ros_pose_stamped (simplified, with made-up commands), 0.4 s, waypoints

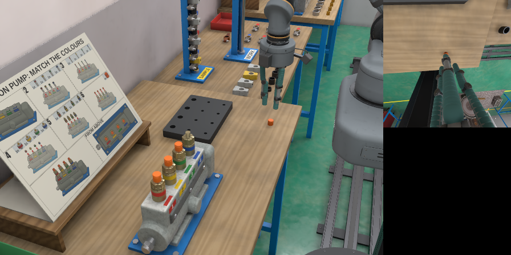R 344 -189 846, 0 0 -100, 62 -78 0, 31. Base. Camera 182 950 1512, 30 -78 -56, -94 -34 -3
pose: {position: {x: 0.3436, y: -0.1889, z: 0.8462}, orientation: {x: -0.944, y: -0.330, z: -0.001, w: 0.001}}
gripper: {position: 0.0307}
base: {forward: 0.0000, left: 0.0000, turn_left: 0.000}

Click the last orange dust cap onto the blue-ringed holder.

pose: {position: {x: 0.3433, y: -0.1887, z: 0.7771}, orientation: {x: -0.944, y: -0.329, z: -0.001, w: 0.001}}
